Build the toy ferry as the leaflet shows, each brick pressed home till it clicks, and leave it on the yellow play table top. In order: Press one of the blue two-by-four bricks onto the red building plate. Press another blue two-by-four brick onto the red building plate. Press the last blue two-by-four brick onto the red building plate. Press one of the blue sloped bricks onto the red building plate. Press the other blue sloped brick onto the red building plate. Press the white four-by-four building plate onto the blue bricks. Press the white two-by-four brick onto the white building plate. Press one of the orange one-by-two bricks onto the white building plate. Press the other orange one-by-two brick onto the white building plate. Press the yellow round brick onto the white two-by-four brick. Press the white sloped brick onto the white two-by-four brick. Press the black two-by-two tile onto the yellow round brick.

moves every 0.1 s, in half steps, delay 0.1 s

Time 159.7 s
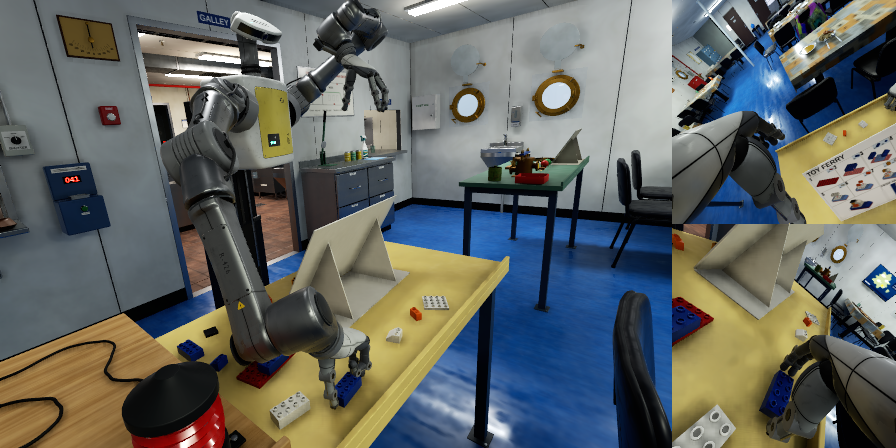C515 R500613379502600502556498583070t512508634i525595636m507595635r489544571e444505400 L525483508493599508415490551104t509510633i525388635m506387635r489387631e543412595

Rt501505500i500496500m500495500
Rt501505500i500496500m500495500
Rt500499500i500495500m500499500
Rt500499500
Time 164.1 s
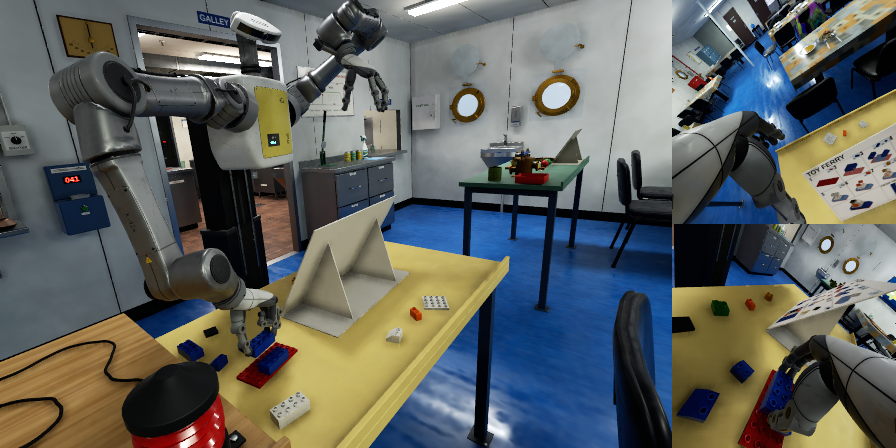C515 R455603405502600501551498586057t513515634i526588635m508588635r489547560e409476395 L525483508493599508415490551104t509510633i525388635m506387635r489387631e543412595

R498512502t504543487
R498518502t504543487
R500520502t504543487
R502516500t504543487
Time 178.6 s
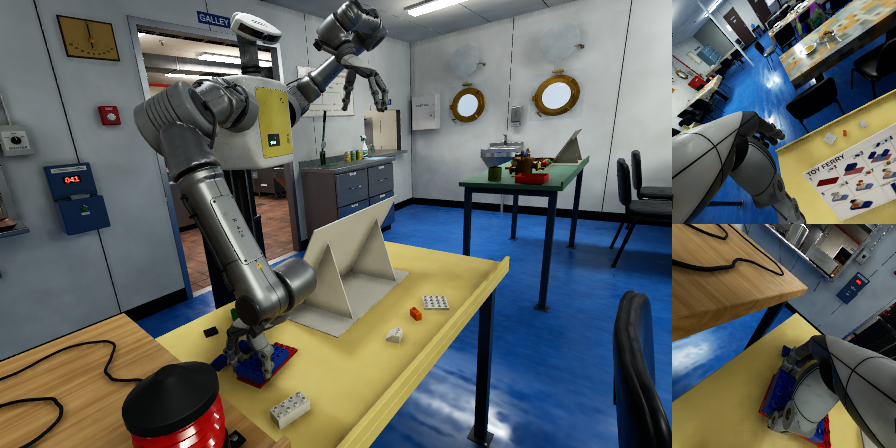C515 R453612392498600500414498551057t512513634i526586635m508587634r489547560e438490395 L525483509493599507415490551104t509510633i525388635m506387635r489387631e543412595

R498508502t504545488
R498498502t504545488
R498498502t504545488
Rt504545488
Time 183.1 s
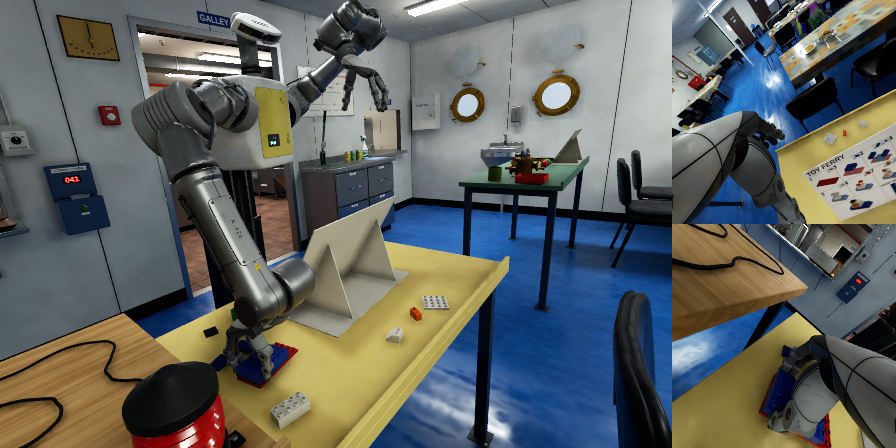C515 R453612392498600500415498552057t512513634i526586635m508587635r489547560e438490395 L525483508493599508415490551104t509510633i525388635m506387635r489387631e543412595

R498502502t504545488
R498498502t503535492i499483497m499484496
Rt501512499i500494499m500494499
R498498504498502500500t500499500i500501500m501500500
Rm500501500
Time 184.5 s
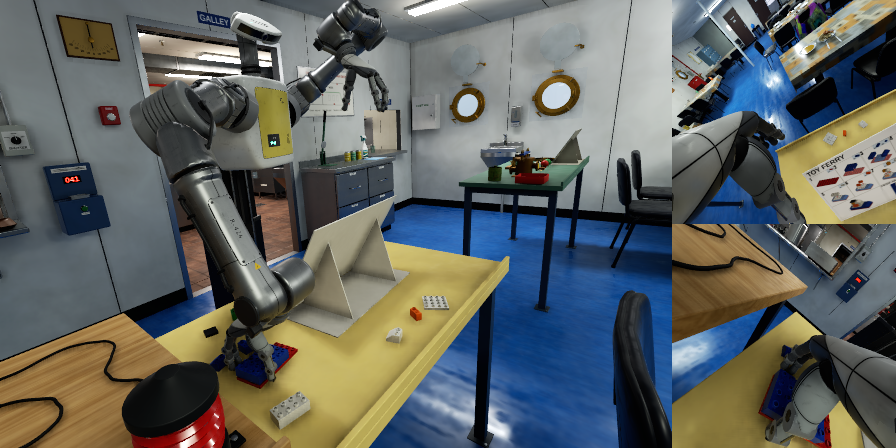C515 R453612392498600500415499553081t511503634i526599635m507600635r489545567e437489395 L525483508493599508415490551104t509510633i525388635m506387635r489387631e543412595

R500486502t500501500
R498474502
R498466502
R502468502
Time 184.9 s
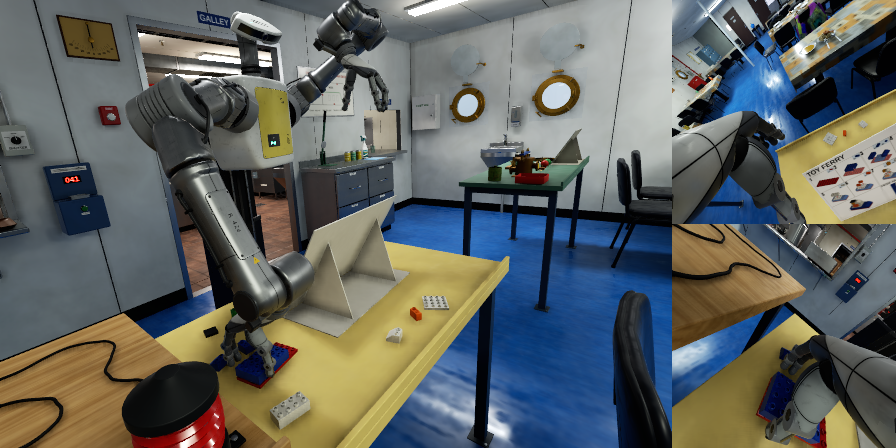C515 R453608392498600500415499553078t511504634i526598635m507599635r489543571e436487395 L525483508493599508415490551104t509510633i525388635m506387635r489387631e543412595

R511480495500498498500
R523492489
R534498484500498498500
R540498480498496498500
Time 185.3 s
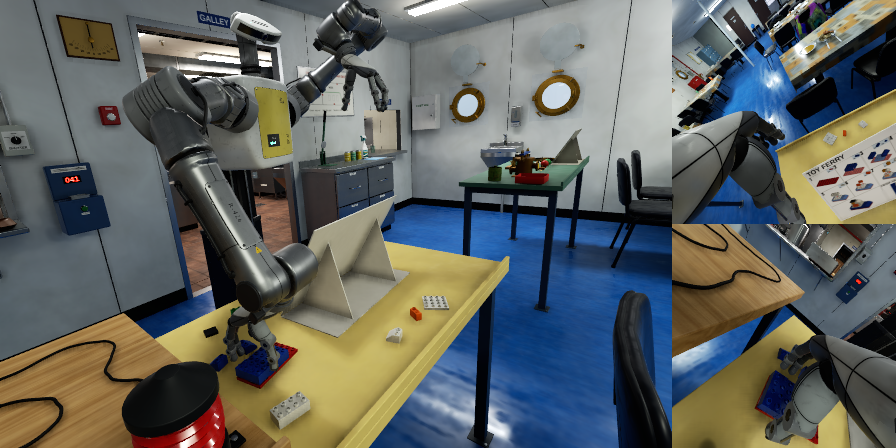C515 R457605390499600500414500552078t511504634i526598635m507598635r489543571e436485394 L525483508493599508415490551104t509510633i525388635m506387635r489387631e543412595

R534498482498496498500
R525500489
R513504495
R504510500498500498500
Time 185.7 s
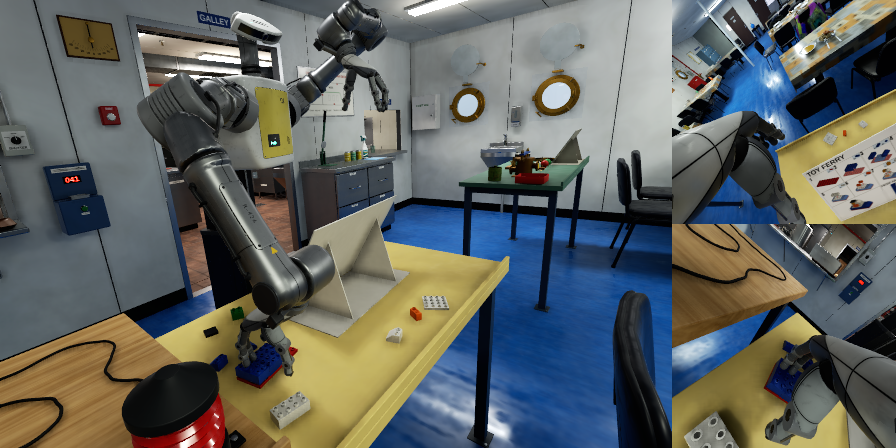C515 R464605386500600500413501550078t511504634i526598635m507598635r489543571e441487395 L525483508493599508415490551104t509510633i525388635m506387635r489387631e543412595

R498518502
R498520502
R498524502i500501500m500500501
R498528502
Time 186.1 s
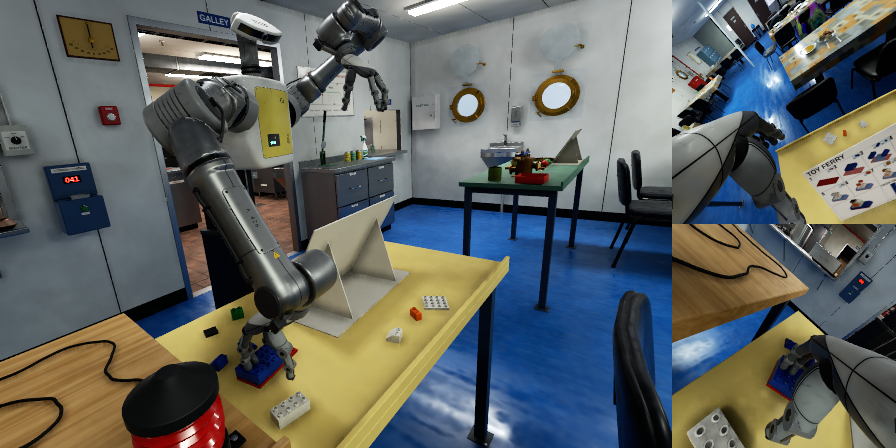C515 R464608386500600500413500550078t511504634i526597635m507598634r489543571e442490396 L525483509493599507415490551104t509510633i525388635m506387635r489387631e543412595

hold
Ri499502501
R498512502m500501502
R498502502
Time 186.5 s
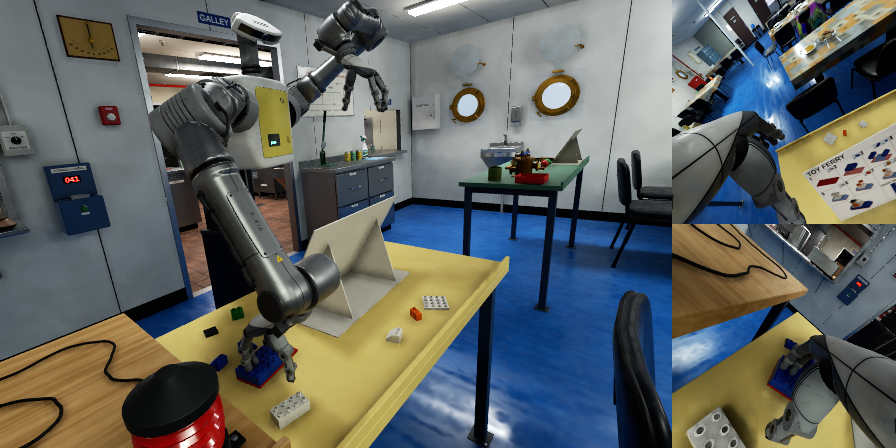C515 R464608386498600501413498550077t511504634i526597635m507598634r489543571e443492396 L525483509493599508415490551104t509510633i525388635m506387635r489387631e543412595

R498494502
R496486504
R498480504i500502500
R498474504i500501500
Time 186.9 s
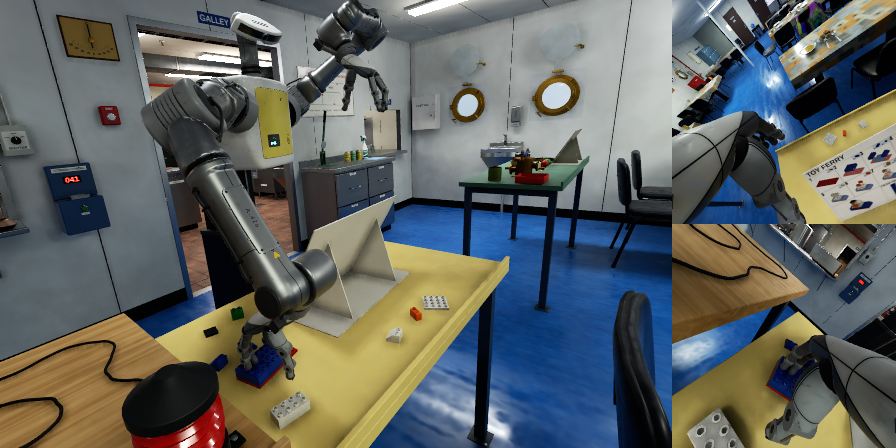C515 R464607386500600500413500550079t511504634i525599636m507599636r489543571e442489396 L525483508493599508415490551104t509510633i525388635m506387635r489387631e543412595

R498472502i500499499m500500499e498478498
R500474502
R500482502
R498492502
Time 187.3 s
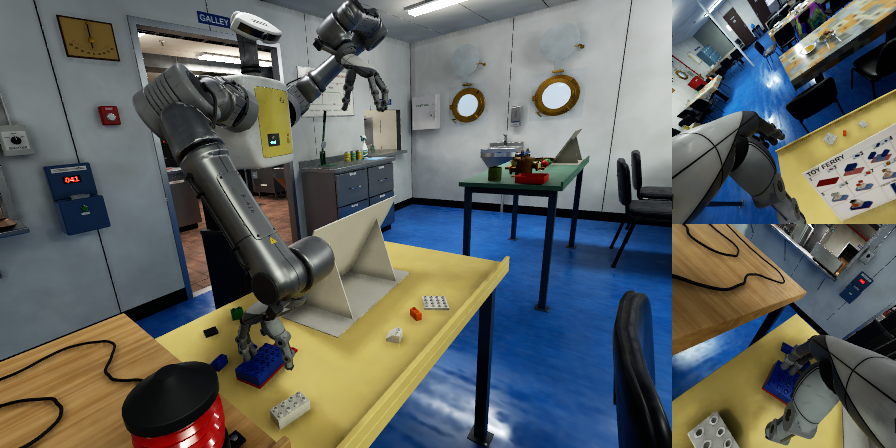C515 R464601386501600499413502550078t511504634i525598635m507598635r489543571e440484395 L525483508493599508415490551104t509510633i525388635m506387635r489387631e543412595

R500496502
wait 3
Ri500501501m500499500
Rt499497500i498505501m499485497
Rt499492500i495509500m498465482
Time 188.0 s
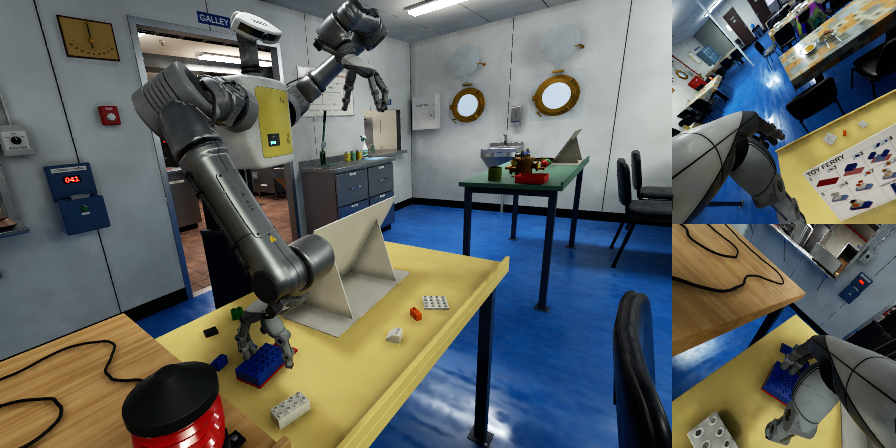C515 R464601386501600499413502550078t511504634i525598635m507599635r489543571e440483395 L525483508493599508415490551104t509510633i525388635m506387635r489387631e543412595

Rt498488500i493511499m499453458
Rt498489499i493509498m501466452
Rt499494499i496505499m502484466
hold
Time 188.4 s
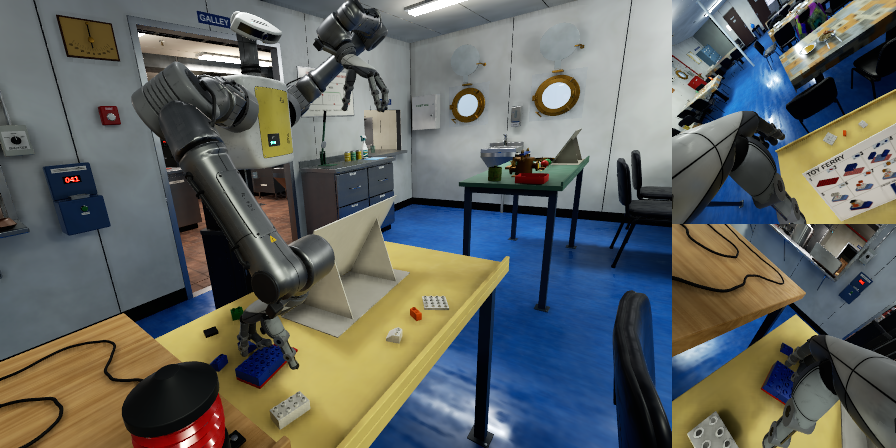C515 R464601386501600499413502550072t509492634i518611635m506550596r489543571e440483395 L525483508493599508415490551104t509510633i525388635m506387635r489387631e543412595

Rm500499495
hold
R495496506t501505501i500496501
R490492515500502500500t501509501i499493501
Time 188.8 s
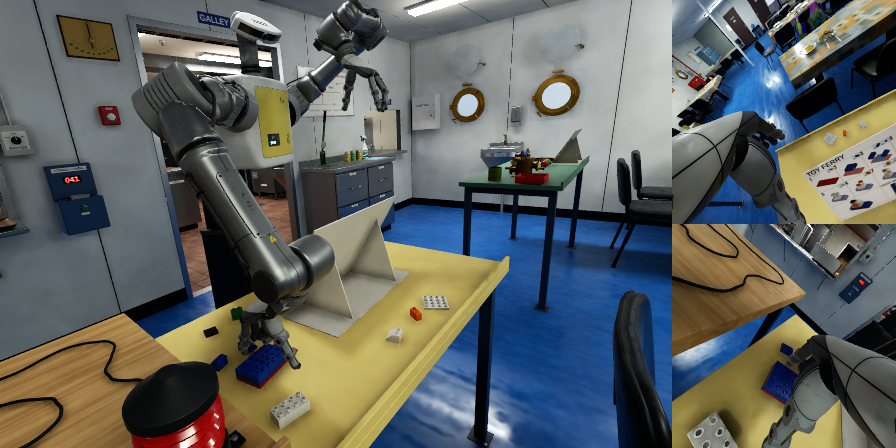C515 R464601386501600499413502550073t509490633i517612634m506547581r489543571e440483395 L525483508493599508415490551104t509510633i525388635m506387635r489387631e543412595

R483490528502504500500t502511501i500491501
R471492543502508502500t502510500i500490500
R459494560502512502500t501509500i500490500
R451494575502514502500t502509500i500490500
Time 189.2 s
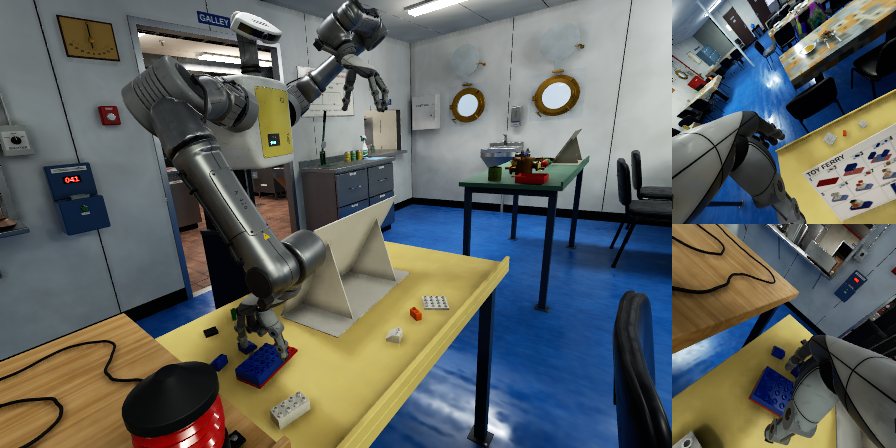C515 R459600393500600500416501554054t511503634i516600635m506547580r489543571e437481394 L525483508493599508415490551104t509510633i525388635m506387635r489387631e543412595

R447496580504516502500t502510500i500490500
R447498580504516502500t502510500i500489500
R451502573504516502500t502509500i500490500
R461508560504512502500t500508499i500490499m500500499r500500499
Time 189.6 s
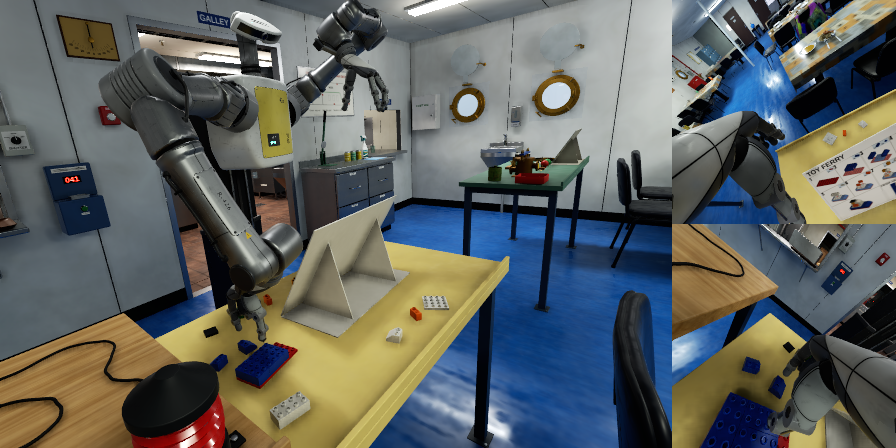C515 R448600410499600501422499563036t513515634i516587635m506547580r489543571e429478393 L525483508493599508415490551104t509510633i525388635m506387635r489387631e543412595

R473512541504508502500t500497500i500499500m501500500r500500501
R485514524t500498500i499500500
R492514513500502500500t499499500i500498500r500500501
R495508506t501517498i502482497m500500498r500500498
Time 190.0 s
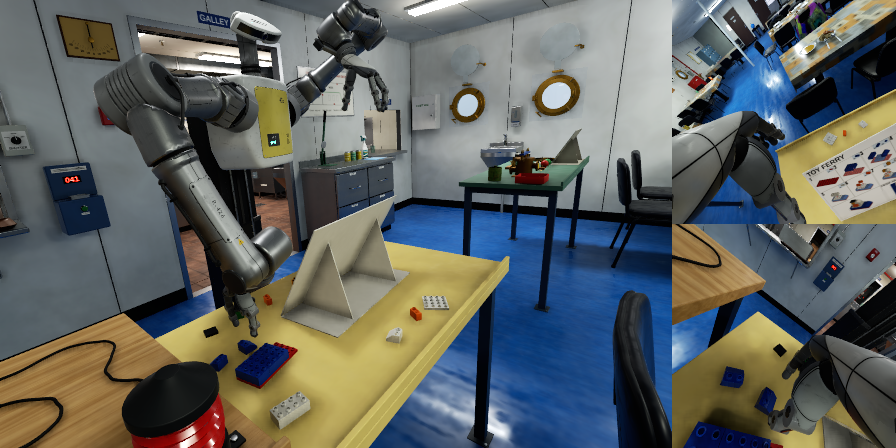C515 R444603417498600502426497567033t513516634i516583635m507547580r489543572e427479394 L525483508493599508415490551104t509510633i525388635m506387635r489387631e543412595

R498502502t500501500i501500500m499500500r500500499
Rt500503500i500501500
Rt499494501i499510502r500500501
hold
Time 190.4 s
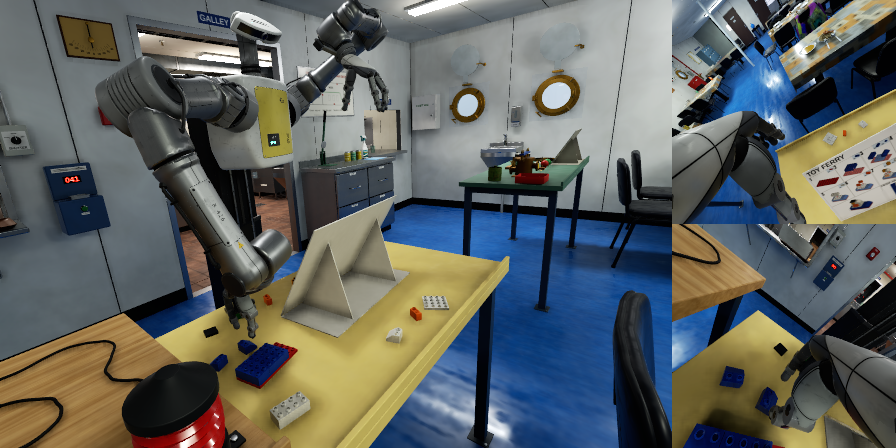C515 R443604417498600502426497567025t514522634i517578635m506547580r489543571e427480394 L525483508493599508415490551104t509510633i525388635m506387635r489387631e543412595

hold
Ri500501500
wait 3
R500506502t500503499i500497499
R500516500t501512498i501488498m500500498r500500498
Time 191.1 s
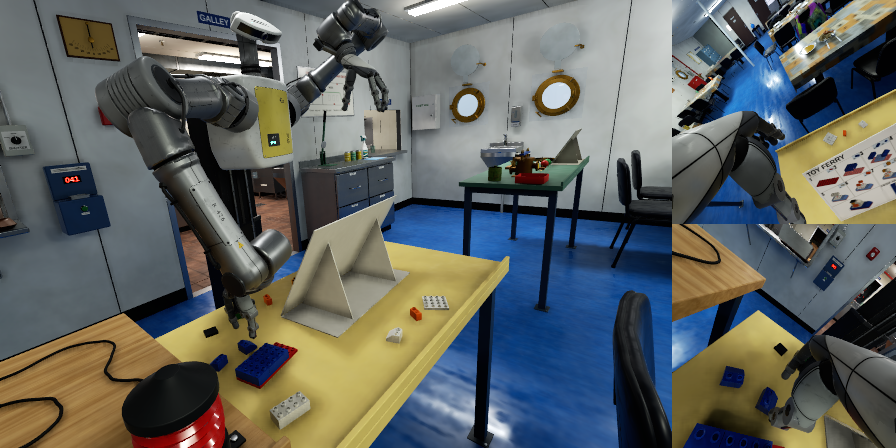C515 R443604417498600502426497567029t513519634i517582636m506547580r489543571e427480394 L525483508493599508415490551104t509510633i525388635m506387635r489387631e543412595

R500524502t500502500i500498500m500501500r499500500e518522502
R500528502t501510499i501490499m500500498r500500499e522522502
R500528502t499496501i499504501m500500501r500500501e514528504
R498522502e510524503
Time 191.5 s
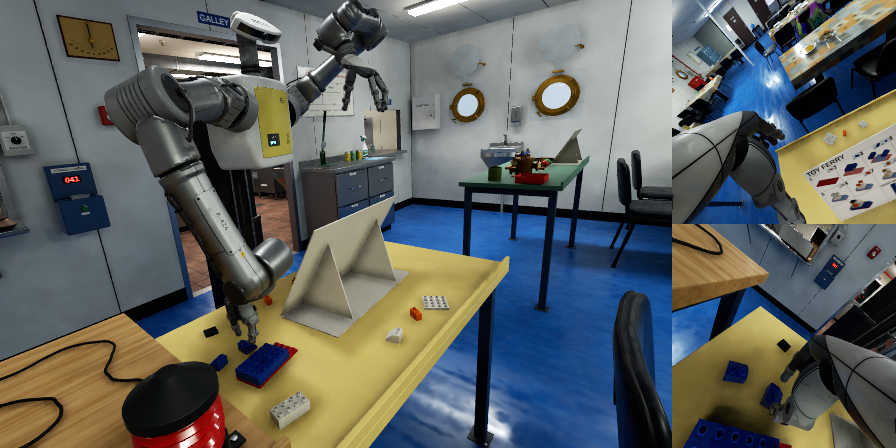C515 R444609417498600502426497567019t515526634i517576635m506547579r489543570e430484394 L525483508493599508415490551104t509510633i525388635m506387635r489387631e543412595

R498514504
R500506502
hold
hold
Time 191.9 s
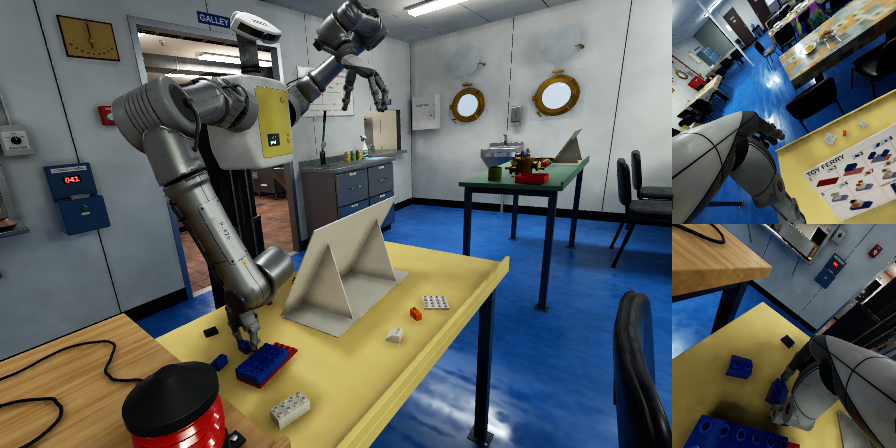C515 R444613417498600502426497567023t514523634i517578636m506547580r489543571e431487394 L525483508493599508415490551104t509510633i525388635m506387635r489387631e543412595

Rt501503500i500498500
Rt501506500i500494500
hold
Rt501505500i500494500
Rt501504500i500494500
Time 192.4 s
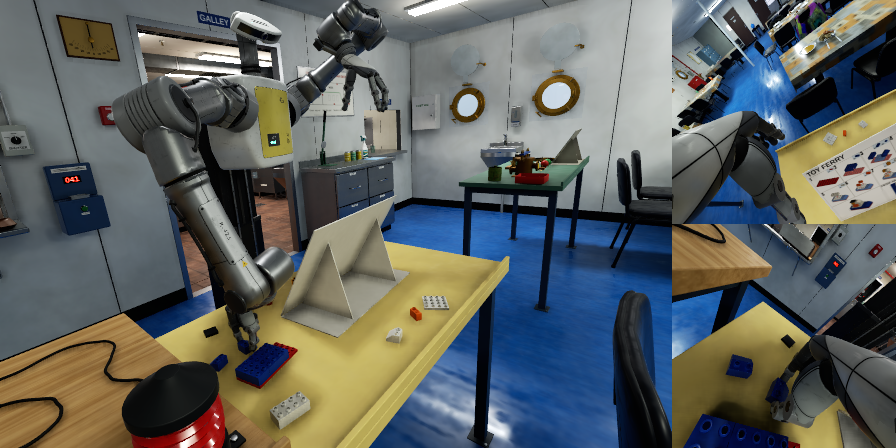C515 R444613417498600502426497567016t515528634i517574636m506547580r489543571e431487394 L525483508493599508415490551104t509510633i525388635m506387635r489387631e543412595

Rt501507498i501491498
Rt502523493i503476492m500500497r500501497
R498500502t504537485i506464483r500500497
Rt505540482i507462481m500500496r500500497
Rt505542482i507461481m500500497r500500497
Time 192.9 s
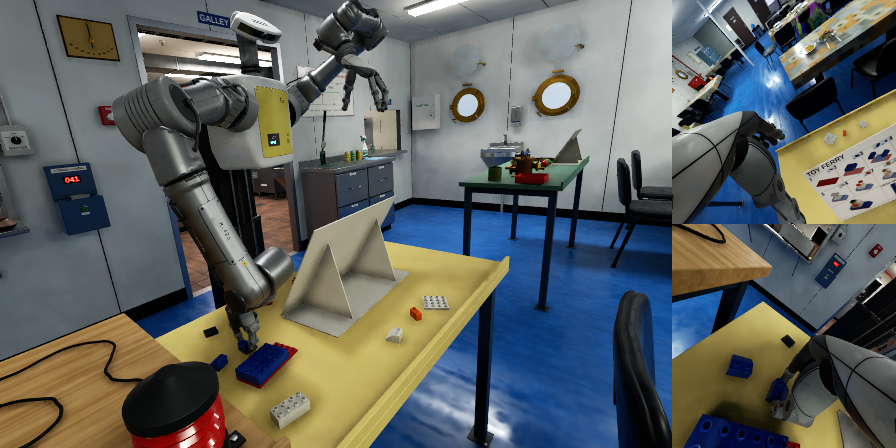C515 R444613417498600502426497567013t515529634i517571635m507547578r489544569e431487394 L525483508493599508415490551104t509510633i525388635m506387635r489387631e543412595

Rt505541481m500500497r500500497
Rt505541482m500500497r500500497
Rt505541482m500500497r500501497
R500496502t505540482m500500497r500501497
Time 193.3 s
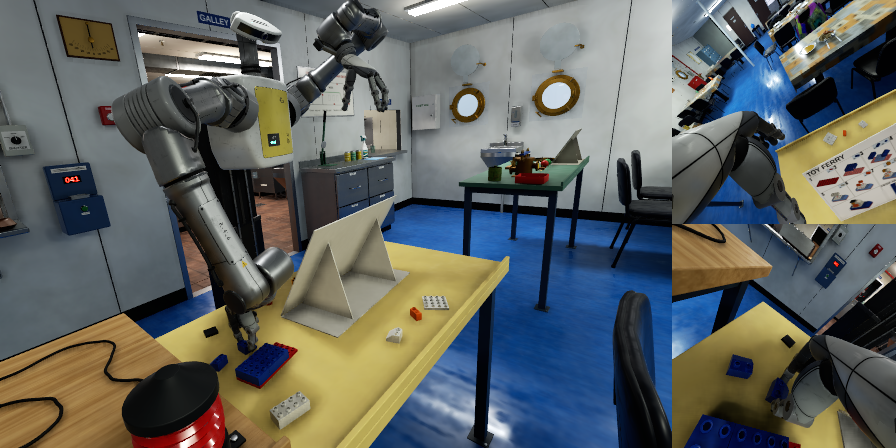C515 R444613417498600502426497567012t515530634i517571635m507547574r489544565e431487394 L525483508493599508415490551104t509510633i525388635m506387635r489387631e543412595

R500488502t505541482m500500497r500501497
R500478502t505541482m500500497
R500462502t505541482m500501497r500501498
R504450502500498500500t505541482
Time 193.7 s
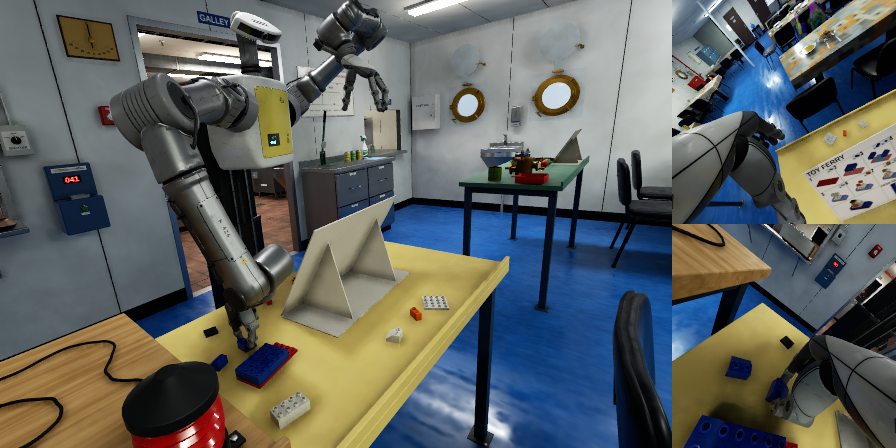C515 R444612417498600502426497567012t515530634i517571635m507547571r489545562e431486394 L525483508493599508415490551104t509510633i525388635m506387635r489387631e543412595

R524448499500490500500t505541482m500501499r500502499
R543452495500482502500t505541482
R557470492500480502500t505541482
R563490493500480500500t505541482
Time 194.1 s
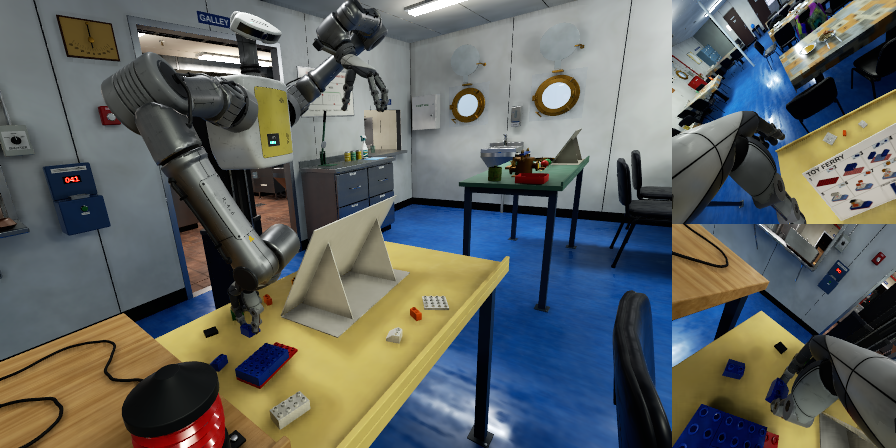C515 R449600416498600502421497561013t515530634i517571635m507548568r489547560e431479394 L525483508493599508415490551104t509510633i525388635m506387635r489387631e543412595

R557506494500482500500t505541482
R541514497500486500500t505541482
R522516499500492500500t505541482
R508516501t505541482
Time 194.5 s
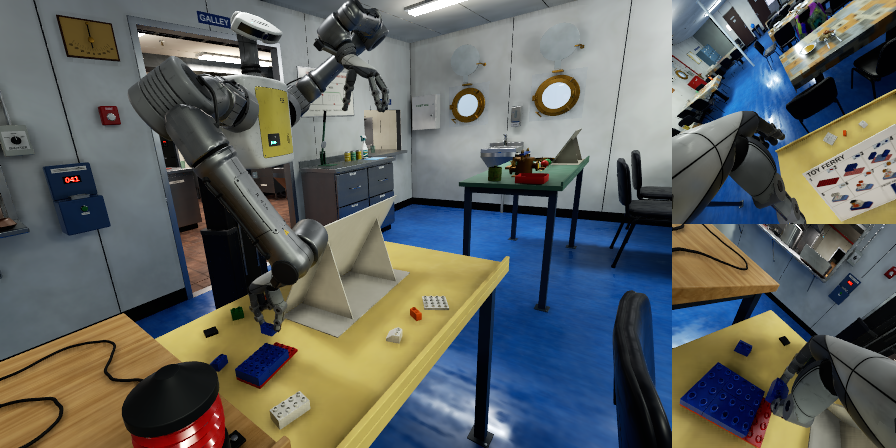C515 R460601415497600502414497551013t515530634i517571635m507548568r489547560e440482394 L526483508493599508415490551104t509510633i525388635m506387635r489387631e543412595

R500510502t505541482
Rt505541482
R500500502t505541482
Rt505541482
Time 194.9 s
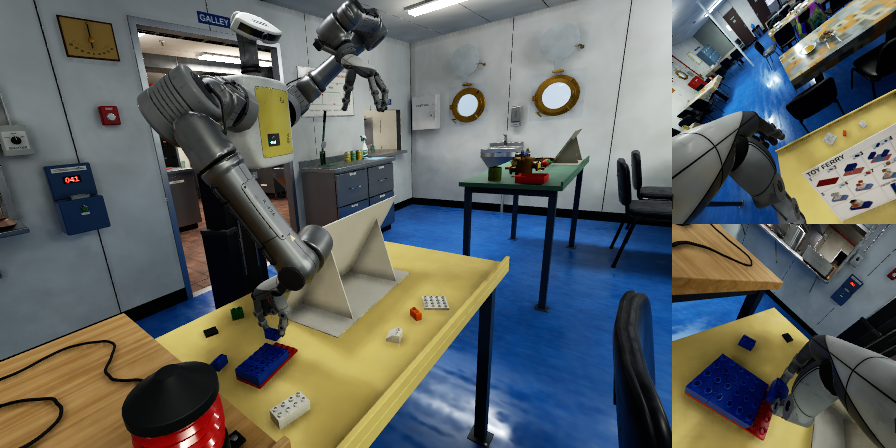C515 R461604414497600502413497550013t515530634i517571635m507548568r489547560e441484395 L525483508493599508415490551104t509510633i525388635m506387635r489387631e543412595

Rt505541482
Rt505541482
Rt505541482
Rt505541482
Rt505541482
Rt505541482
Rt505541482
Rt505541482
Rt505541482
R500500504498500500500t505541482
R499504506498502498500t505541482
